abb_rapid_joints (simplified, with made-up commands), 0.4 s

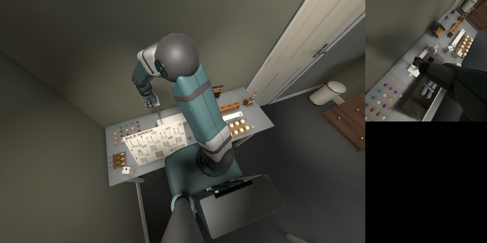R joints -25 31 106 42 117, 509 239 384, 3 61 -79, -2 -79 -61, 0, tips 80 71 76, 20 38 112, 5 40 110. Torso joints 875. Base. Head -18 62. Camera 1 154 1028, 45 -14 -88, -31 -95 0
MoveAbsJ [-25.4,30.5,106.4,42.1,117.3], v10, fine, tool0;
g_MoveTo 0.0;
Set_thumb [79.8,71.2,76.4];
Set_index [20.0,38.4,112.5];
Set_middle [5.1,39.6,109.7];
Set_torso [875.0];
Set_base [0.0,0.0,0.0];
Set_head [-17.9,62.0];

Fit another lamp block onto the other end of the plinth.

MoveAbsJ [-25.5,30.9,106.5,41.5,117.4], v10, fine, tool0;
g_MoveTo 0.5;
Set_thumb [54.6,84.0,73.1];
Set_index [20.0,36.7,111.6];
Set_middle [5.0,39.5,109.7];
